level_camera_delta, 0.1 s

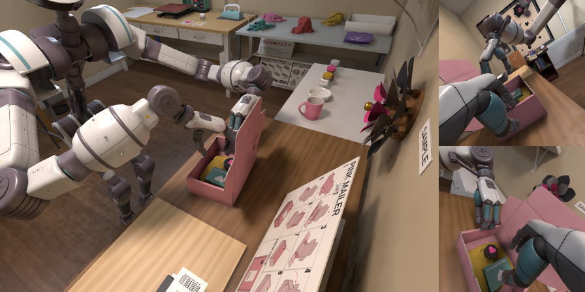R -45 548 590, 6 100 -5, 99 -6 13, 55, tips 22 21 153, 30 96 155, 6 97 155. L 36 609 738, -16 93 -34, 43 37 82, 30, tips 21 -33 153, 30 -83 155, 6 -83 155. Base. Camera 698, -4 67 74, 100 6 0

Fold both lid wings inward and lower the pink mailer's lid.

R482488468497471497499t500500500i500500500m500500500 L500502500501500500499t500500500i500500500m500501500 B500500500
